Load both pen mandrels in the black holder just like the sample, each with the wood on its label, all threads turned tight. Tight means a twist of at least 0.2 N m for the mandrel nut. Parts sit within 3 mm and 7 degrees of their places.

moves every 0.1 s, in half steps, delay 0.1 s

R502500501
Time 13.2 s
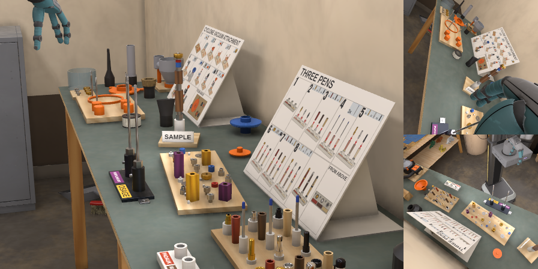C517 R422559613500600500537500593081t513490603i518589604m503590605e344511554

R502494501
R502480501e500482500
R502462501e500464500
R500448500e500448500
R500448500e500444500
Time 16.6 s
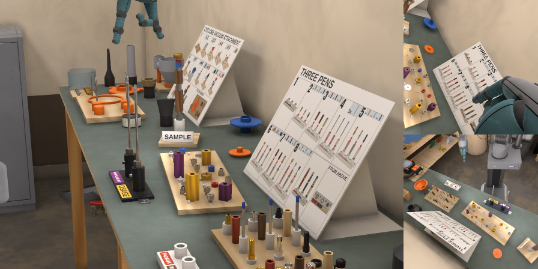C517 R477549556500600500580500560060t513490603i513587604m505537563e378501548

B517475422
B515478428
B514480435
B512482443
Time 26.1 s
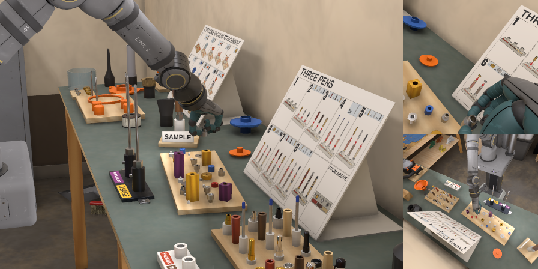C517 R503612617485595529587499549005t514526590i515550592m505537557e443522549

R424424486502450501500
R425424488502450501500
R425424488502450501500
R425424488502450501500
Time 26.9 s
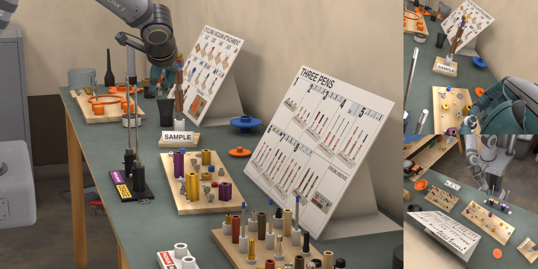C517 R478587613473595518548498587005t514526590i515550592m505537557e429510535

R454452492502468501500
R472470495
hold
hold
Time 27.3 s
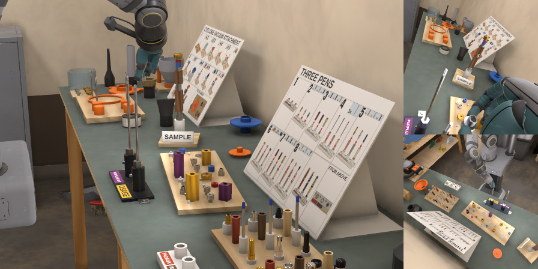C517 R471580612470595513533497594005t514526590i515550592m505537557e423507534

R501498498500498500500
hold
R501500498
hold
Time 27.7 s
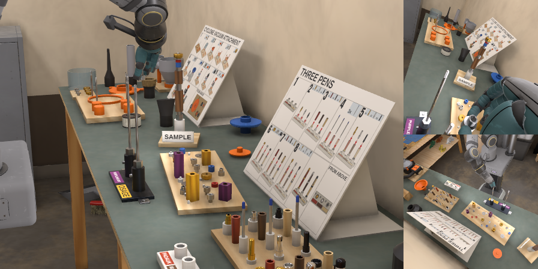C517 R470580612470595513532497595005t514526590i515550592m505537557e423507534

hold
R492504504
R484508506
R480508508
R482508504
R489508502
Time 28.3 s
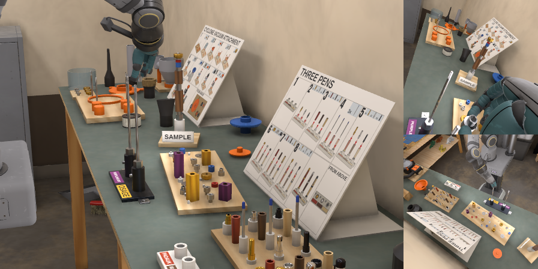C517 R468581613470595513532497595005t514526590i515550592m505537557e422506535

R494508501
R500510500
R500512500
R501510498
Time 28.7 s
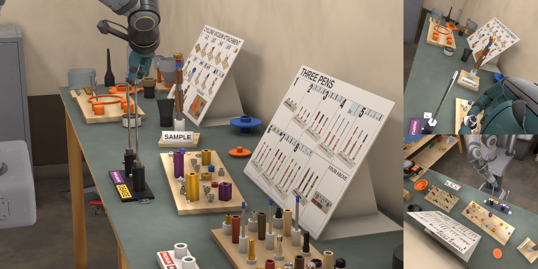C517 R467583613470595513532497595005t514526590i515550592m505537557e422506535

hold
hold
hold
R500520500
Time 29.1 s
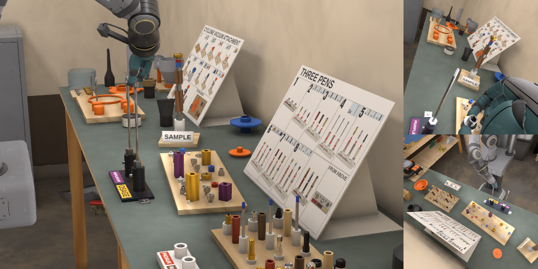C517 R467584613470595513532497595005t514526590i515550592m505537557e423507534

R500544500
R501574498
R503592500
R501606498
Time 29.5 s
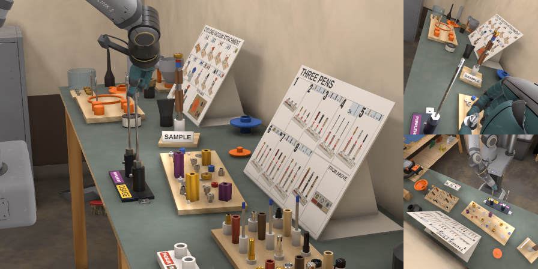C517 R467594613470594513532497595005t514526590i515550592m505537557e429510533

R500612500
R501614498
R500612500
R501602498
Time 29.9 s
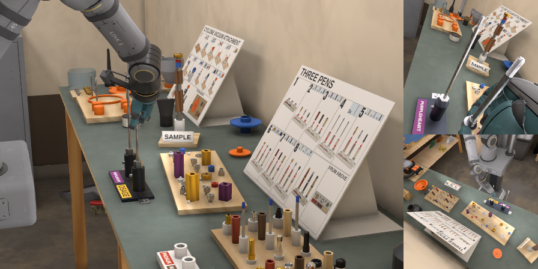C517 R467613613470594513532497595005t514526590i515550592m505537557e441519532

R500588500
R500568500
R500548500
R501526498
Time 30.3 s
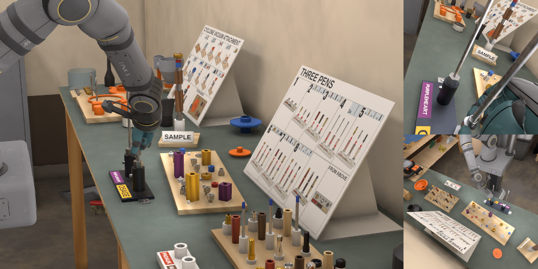C517 R467625613470594513532497595005t514526590i515550592m505537557e448527532

hold
hold
hold
Rt501502500
Rt500501500i500499500
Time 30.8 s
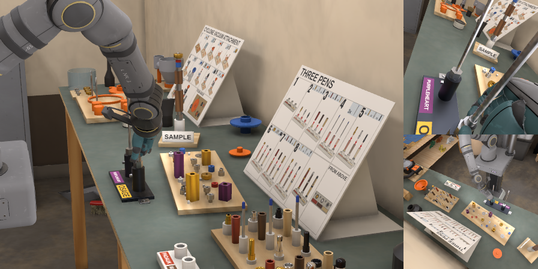C517 R467627613470595513532497595005t514526590i515550592m505537557e450529532

R500500500t500499500i500501500
Rt500498500
Rt500498500i500502500
Rt500497500i500503500
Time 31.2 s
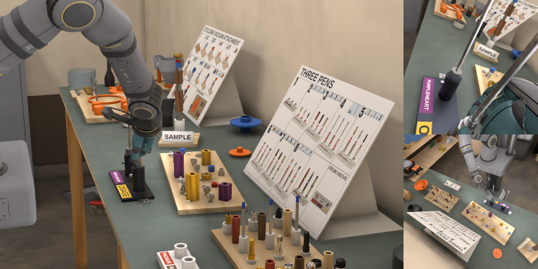C517 R467627613470595513532497595007t515524591i515551592m505537557e450529532

Rt499494501i499507500m500500501
Rt499492501i499510500m500500503
Rt499495500m500500504
hold
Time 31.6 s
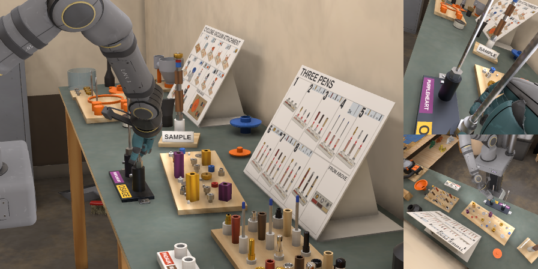C517 R467627613470595513532497595018t514517592i514559592m505537559e450529532

Rt500500499m500500502
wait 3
R501492498
R501472498
R500444500
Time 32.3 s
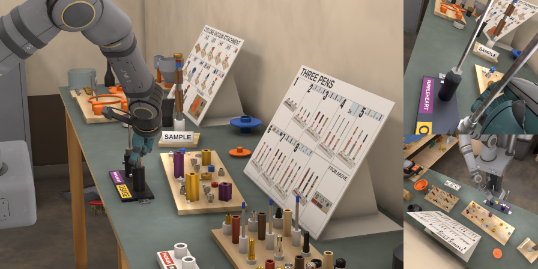C517 R467626613470595513532497595020t514517590i514562592m505537562e449528532

R500412500
R500388500
R501372498
R498366499
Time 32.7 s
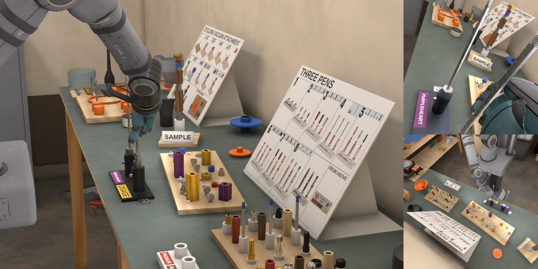C517 R467612613471595513532497595020t514517590i514562592m505537562e443521532

R500364497
R501366498
R514386488500504503500
R528416478500510503500
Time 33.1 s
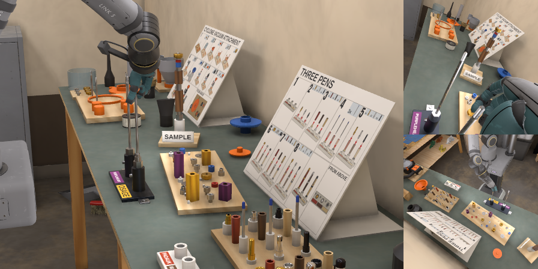C517 R467590613471595513532497595020t514517590i514562592m505537562e428509533

R547478462500520503500
R559538451500530503500
R568582443500536503500
R570600439500540503500
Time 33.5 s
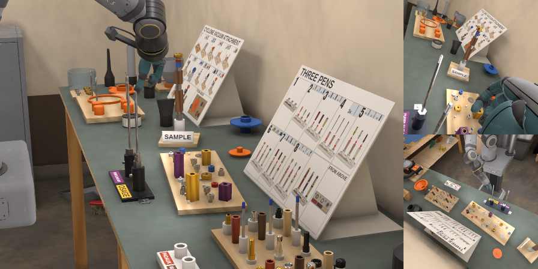C517 R474587607471594517544498590020t514517590i514562592m505537562e424507533

R570604439499540502500
R569604441499542502500
R569602441499540502500
R568600443499540502500
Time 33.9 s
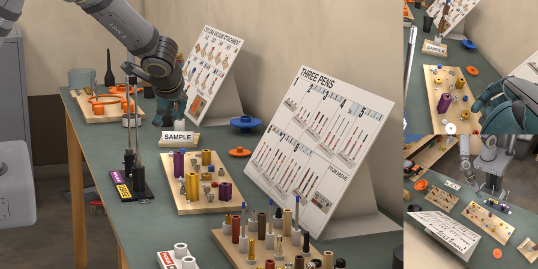C517 R486604598474594523563499578020t514517591i514562592m505537562e433513527

R561592445499536502500
R554582452499534502500
R543564464499526502500
R532548472500520500500
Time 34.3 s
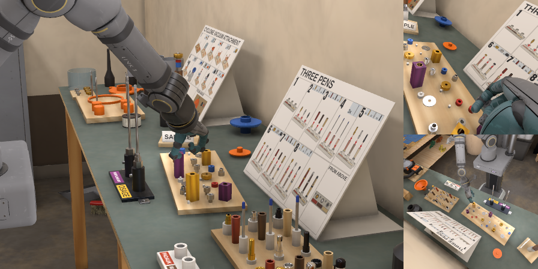C517 R496619589478593528578500563020t514517591i514562592m505537562e442522522

R519528484500512500500
hold
hold
R501500498
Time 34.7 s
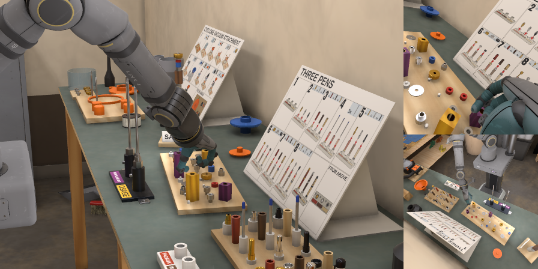C517 R499624587479593529582500557020t514517591i514562592m505537562e446527519

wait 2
R498508516
R495516531498502499500
R493530537
R494538530
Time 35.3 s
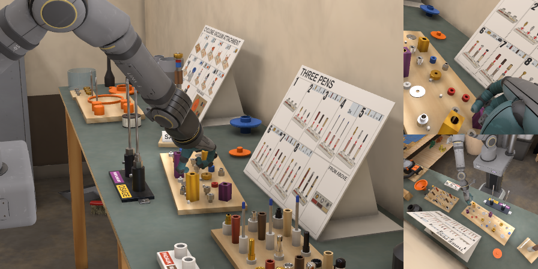C517 R499626590480594529582500557020t514517591i514562592m505537562e447529521

R497538518
R499530509
R500518503
hold
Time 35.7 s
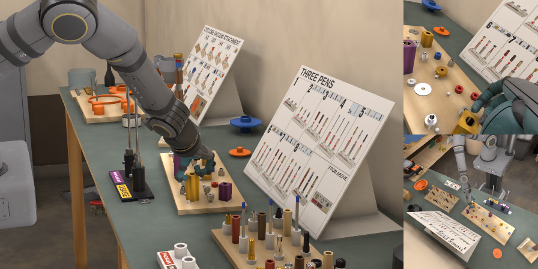C517 R498632593480594529582500557020t514517591i514562592m505537562e450533521

hold
Rt500503500i500497500
Rt500505500i500494500
hold
Ri501494500
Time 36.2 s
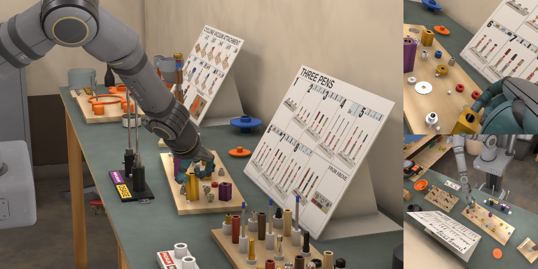C517 R498632593480594529582500557015t514520591i514558592m505537562e451534520

Rt501502500i501494500
Rt501502500i501494500
Rt501503500i501494500
Rt500500499i500498498
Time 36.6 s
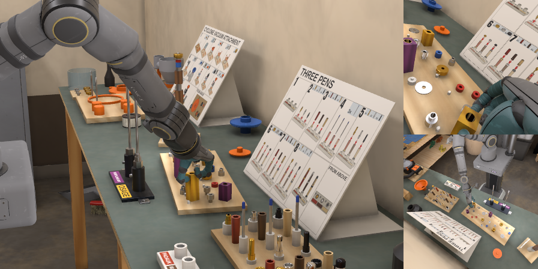C517 R498632593480594529582500557010t514522591i515553592m505537562e451534520

Rt499502499i500498498m500500498
Rm500500497
Rt500504499i501496499
Rm500500497
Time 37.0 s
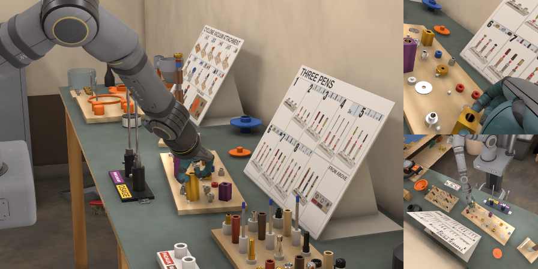C517 R498632593480594529582500557010t514522591i515552592m505537560e451534520

hold
hold
R500476500i500495498m500500498
R496448502500498500500
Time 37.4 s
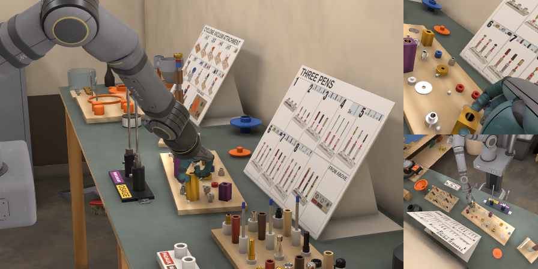C517 R498632593480594529582500557009t514523591i515553592m505537557e451534520

R485418511500492500500
R472400522502484501500
R460392533502476501500
R452388540500470500500e432424547
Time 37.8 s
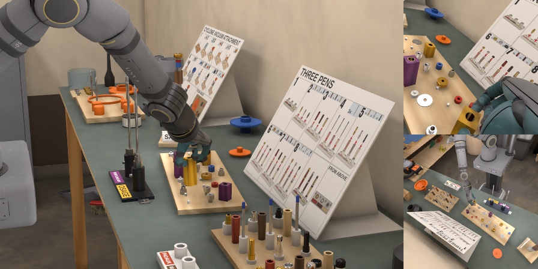C517 R496622594479594528580500559009t514523591i515553592m505537556e445525524

R447388543500466500500
R446388545500466500500
R444390544500466503500
R444390544500466503500
